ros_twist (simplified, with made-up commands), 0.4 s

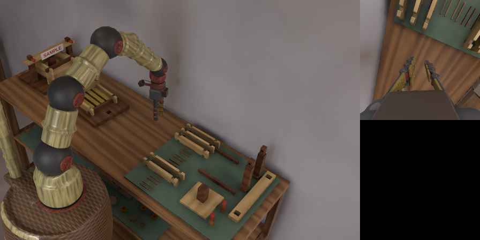R 659 90 923, 0 1 -100, -91 -41 -1, 28. Base. Camera -428 -868 2161, 60 45 -66, 64 -77 5

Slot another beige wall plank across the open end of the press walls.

twist: {linear: {x: 0.028, y: -0.235, z: -0.005}, angular: {x: 0.00, y: 0.01, z: -0.53}}
gripper: {position: 0.028}
cmd_vel: {linear: {x: 0.000, y: 0.000}, angular: {z: 0.000}}
